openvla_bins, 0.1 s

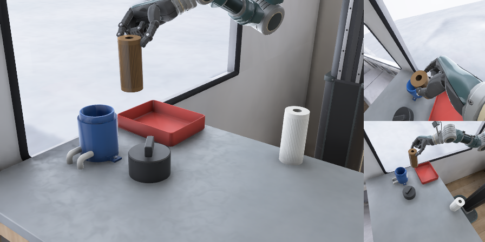R -119 -190 996, -35 86 -37, -89 -19 41, 30, tips 14 14 124, 14 73 125, 6 45 63, -10 43 56, -22 41 51. Base. Camera 1298, 2 -92 -40

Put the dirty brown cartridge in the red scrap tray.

141 126 145 129 126 127 39 128 128 128 128 128 128 128 128 128 128 128 128 128 128 128 128 128 128
